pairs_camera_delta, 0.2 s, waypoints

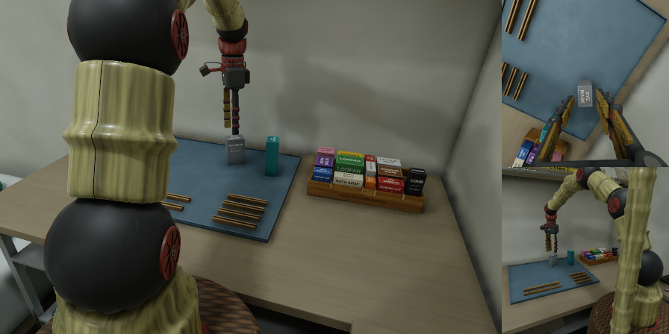R -54 -131 1003, -2 88 48, -24 -47 85, 48. Base. Camera 515, 1 -87 -49

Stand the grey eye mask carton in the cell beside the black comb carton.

position x=+1 y=+2 z=+1 rotation rx=+0.2 ry=-0.1 rz=+0.2 | base forward=+0 left=+0 turn_left=+0.0
